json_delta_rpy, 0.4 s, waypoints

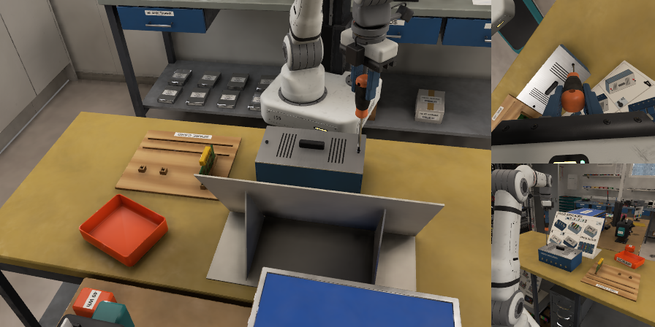R 466 317 1147, 0 1 -100, 45 89 1, 31. Camera 1295 542 1712, -62 -40 -67, -49 87 -7

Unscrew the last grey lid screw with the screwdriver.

{"arm": {"position": {"x": 1.4, "y": 1.6, "z": 3.4}, "rotation": {"roll": -0.4, "pitch": -0.1, "yaw": 18.4}, "grip": 0.00}}
